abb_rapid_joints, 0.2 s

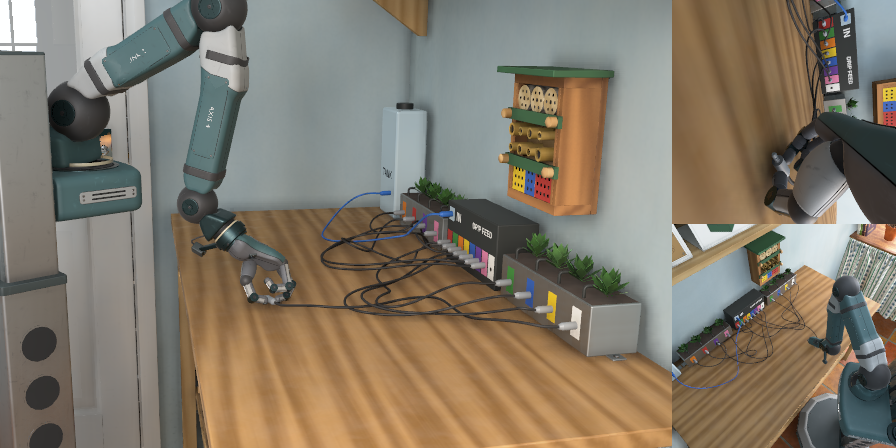R joints 56 50 144 -62 -47, 264 -328 0, -19 -51 -84, 94 -35 0, 4, tips 18 32 106, 19 60 108, 6 43 74. Torso joints 703. Base. Camera -629 -1430 479, 67 71 -22, 73 -69 2
MoveAbsJ [56.1,50.1,143.9,-62.2,-47.1], vmax, fine, tool0;
g_MoveTo 4.3;
Set_thumb [17.6,32.3,106.1];
Set_index [18.6,59.8,107.5];
Set_middle [6.4,43.5,74.1];
Set_torso [703.1];
Set_base [0.0,0.0,0.0];

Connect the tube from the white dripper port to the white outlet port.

MoveAbsJ [56.2,50.4,143.8,-62.2,-47.3], vmax, fine, tool0;
g_MoveTo 0.3;
Set_thumb [18.6,42.3,102.1];
Set_index [19.6,50.8,103.5];
Set_middle [6.4,43.5,71.1];
